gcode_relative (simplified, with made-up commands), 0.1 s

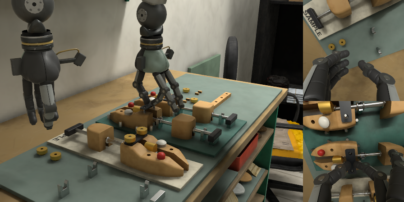R 534 38 997, 0 -1 -100, -100 1 -1, 5, tips 0 -15 144, 23 82 143, 0 8 145, -23 91 139. L 596 351 1038, 0 0 -100, -88 47 0, 20, tips 0 19 145, 23 -18 147, 0 -18 147, -23 -18 147. Base. Camera 52 790 1320, 51 -79 -34, -84 -54 1

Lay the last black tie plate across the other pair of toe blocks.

T1 G91 G1 X-0.1 Y-0.4 Z-2.8 A0.0 B0.0 C0.0 S0.0
T2 G91 G1 X0.0 Y0.0 Z0.0 A0.0 B0.0 C0.0 S19.4
